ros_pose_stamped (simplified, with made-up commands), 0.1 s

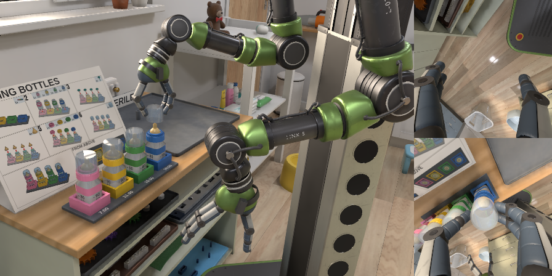R 375 -174 185, -1 0 -100, -91 -41 0, 39, tips 0 -27 144, 12 28 146, -12 29 146. L 257 219 23, 30 0 -95, -95 0 -30, 126, tips 0 75 145, 12 -74 147, -12 -74 147. Base. Camera 429 911 592, -18 -89 -41, -98 17 5
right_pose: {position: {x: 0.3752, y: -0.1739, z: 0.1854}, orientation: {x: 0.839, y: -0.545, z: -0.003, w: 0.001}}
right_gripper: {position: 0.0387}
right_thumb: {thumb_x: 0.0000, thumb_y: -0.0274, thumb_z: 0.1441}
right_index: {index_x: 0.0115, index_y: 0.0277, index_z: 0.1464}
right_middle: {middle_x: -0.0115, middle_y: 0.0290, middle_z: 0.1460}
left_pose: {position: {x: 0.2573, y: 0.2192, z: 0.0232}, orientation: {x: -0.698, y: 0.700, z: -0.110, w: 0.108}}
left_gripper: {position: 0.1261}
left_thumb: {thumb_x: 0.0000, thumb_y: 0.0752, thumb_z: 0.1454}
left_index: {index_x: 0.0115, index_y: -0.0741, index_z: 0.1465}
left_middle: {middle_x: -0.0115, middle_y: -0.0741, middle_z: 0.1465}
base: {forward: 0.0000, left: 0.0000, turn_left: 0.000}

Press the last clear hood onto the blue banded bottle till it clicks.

right_pose: {position: {x: 0.3757, y: -0.1740, z: 0.1700}, orientation: {x: 0.839, y: -0.545, z: 0.001, w: 0.000}}
right_gripper: {position: 0.0242}
right_thumb: {thumb_x: 0.0000, thumb_y: -0.0042, thumb_z: 0.1363}
right_index: {index_x: 0.0115, index_y: 0.0066, index_z: 0.1399}
right_middle: {middle_x: -0.0115, middle_y: 0.0067, middle_z: 0.1390}
left_pose: {position: {x: 0.2574, y: 0.2191, z: 0.0232}, orientation: {x: -0.698, y: 0.700, z: -0.109, w: 0.108}}
base: {forward: -0.0001, left: 0.0000, turn_left: 0.000}
